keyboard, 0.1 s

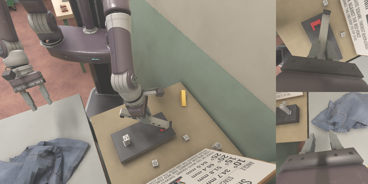R -360 496 290, 35 74 -57, -86 1 -51, 46. L 56 533 259, 38 92 -9, -15 -4 -99, 24. Base. Camera 701, 3 81 59, 100 -4 0

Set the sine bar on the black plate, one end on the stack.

L> d1 r1 s3 q4 x24
